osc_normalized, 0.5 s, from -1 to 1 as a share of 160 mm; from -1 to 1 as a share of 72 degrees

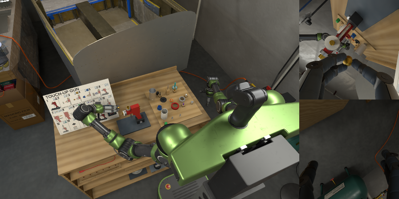R 634 -446 704, 28 -15 -95, 88 -37 31, 126, tips 0 -75 146, 12 74 147, -12 74 147. L 565 371 1062, -4 -93 -36, 81 18 -56, 7, tips 0 13 144, 12 -14 146, -12 -10 145. Base. Camera -181 422 2066, 57 -22 -79, -37 -93 -1

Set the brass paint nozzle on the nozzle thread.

[-0.001, 0.002, 0.002, 0.000, 0.000, 0.000, -1.00, 0.000, 0.000, 0.000, 0.000, 0.000, 0.000, 0.000, 0.000, 0.000, -0.221, -0.015, -0.054, -0.203, 0.039, 0.031, 1.00, 0.000, 0.000, 0.000, 0.000, 0.000, 0.000, 0.000, -0.006, 0.007, 0.000, 0.000, 0.000]
